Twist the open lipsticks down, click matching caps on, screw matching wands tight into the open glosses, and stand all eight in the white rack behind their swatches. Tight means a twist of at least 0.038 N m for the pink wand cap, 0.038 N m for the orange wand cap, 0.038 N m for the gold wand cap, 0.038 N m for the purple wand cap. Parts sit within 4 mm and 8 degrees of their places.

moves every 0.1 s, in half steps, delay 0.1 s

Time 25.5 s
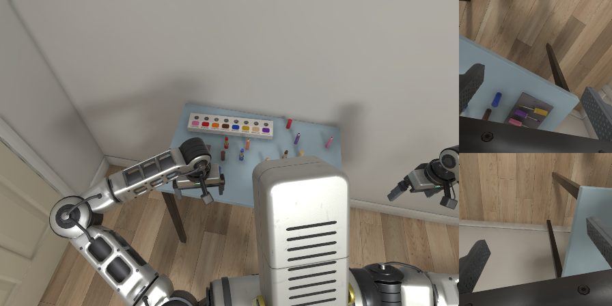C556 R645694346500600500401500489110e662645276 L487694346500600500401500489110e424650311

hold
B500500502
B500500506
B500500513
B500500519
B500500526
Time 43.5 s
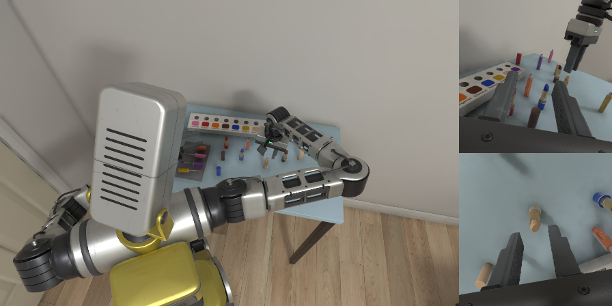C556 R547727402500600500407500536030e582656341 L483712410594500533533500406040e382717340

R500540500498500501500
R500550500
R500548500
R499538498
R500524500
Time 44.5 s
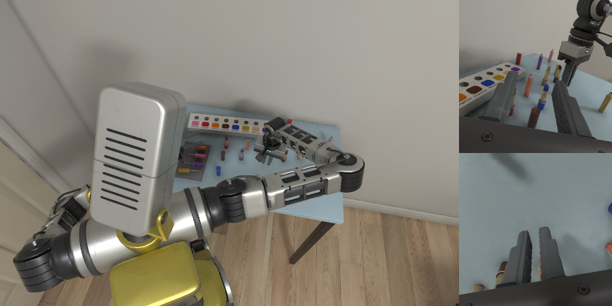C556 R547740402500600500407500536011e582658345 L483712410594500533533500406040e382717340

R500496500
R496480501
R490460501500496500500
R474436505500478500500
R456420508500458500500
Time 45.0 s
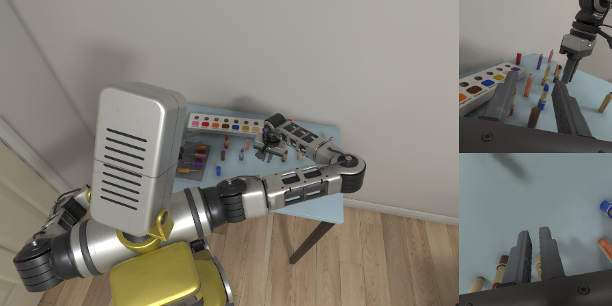C556 R545734402500600500406500533011e582657344 L483712410594500533533500406040e382717340

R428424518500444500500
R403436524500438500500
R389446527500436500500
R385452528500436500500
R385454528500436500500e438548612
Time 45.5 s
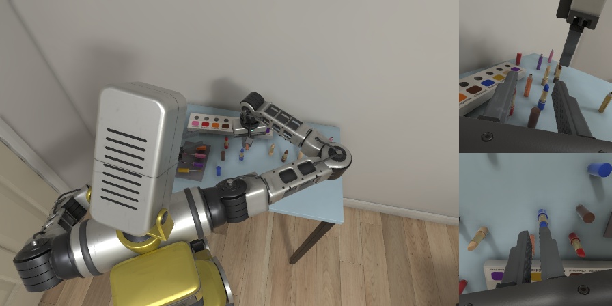C556 R522716407500600500402500480011e578665358 L483712410594500533533500406040e382717340

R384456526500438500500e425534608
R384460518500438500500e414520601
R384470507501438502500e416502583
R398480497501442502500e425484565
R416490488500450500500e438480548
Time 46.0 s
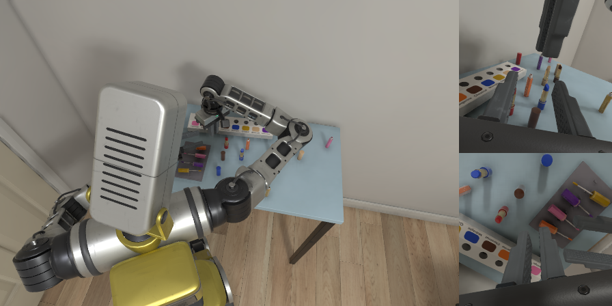C556 R492705412500600500429500430011e558673385 L483711411594500533533500406040e382717339

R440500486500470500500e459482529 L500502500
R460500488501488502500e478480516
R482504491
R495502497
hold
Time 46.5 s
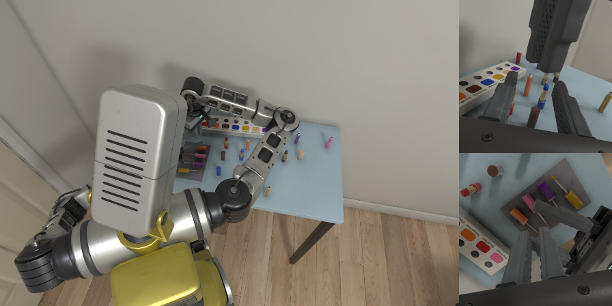C556 R480705409500600500444500417011e548668393 L483712410594500533533500406040e382718340

hold
R501500502500500500519
hold
R500500500
hold
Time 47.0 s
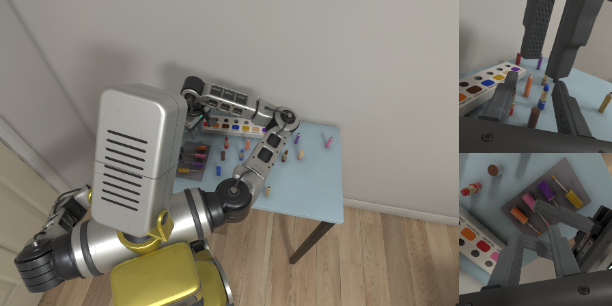C556 R480705410500600500444500417030e548668393 L483712410594500533533500406040e382717340

R504502499500502500500
R520504502500508500500
R542506505500516500500
R570510508500526500500
R593516513500534500500
R611518515500542500500
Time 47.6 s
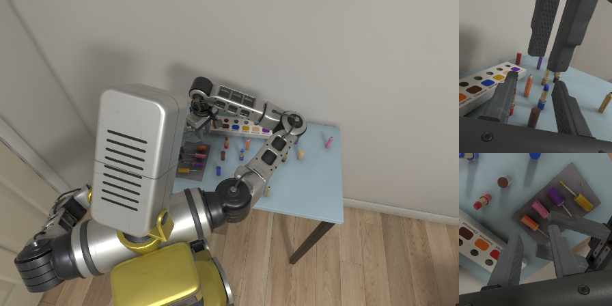C556 R488706410500600500435500424030e555669388 L483712410594500533533500406040e382717340

R621518514498546501500
R623518513500546500500
R623520513500546500500
R623520515499548498500
R623518515499548498500
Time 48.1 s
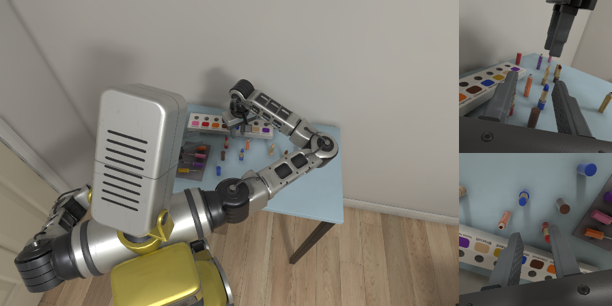C556 R520711414499600500410499457030e574668367 L483712410595500533533500405040e382717340

R621520516500546500500
R615526514500546500500
R588540510499544498500
R557552506499538498500
R528550503502524499500
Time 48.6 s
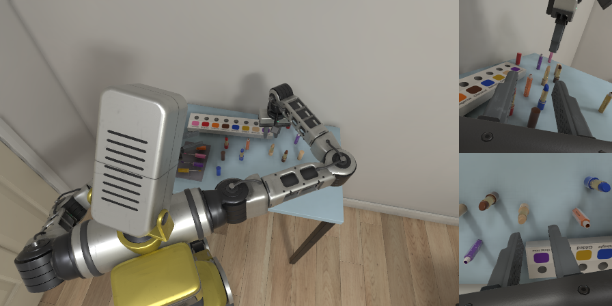C556 R550719418499600500400499499030e580665353 L483712410594500533533500406040e382717340

R511536501502512499500
R500520500
hold
hold
hold
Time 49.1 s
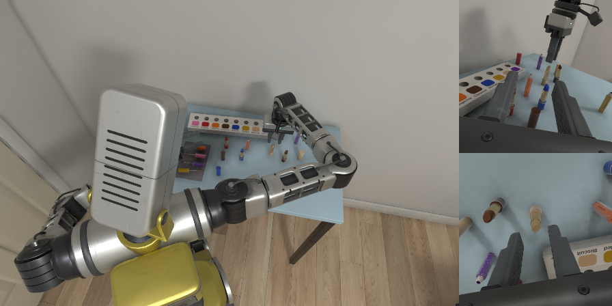C556 R554727418500600500401500511030e581665352 L483712410594500533533500406040e382717340

R500520500
R498540501
R500550500
R500546500
R500536500
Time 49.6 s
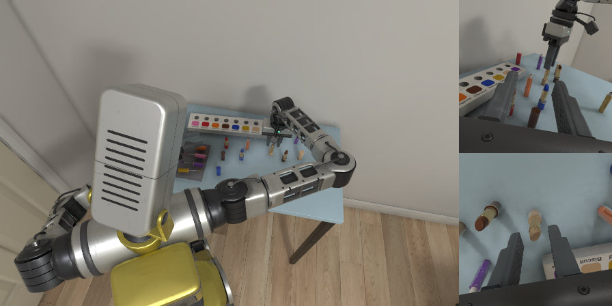C556 R554734418500600500401500510030e580665353 L483712410594500533533500406040e382717340

R500524500
R500514500
R500506500500500500481
hold
hold
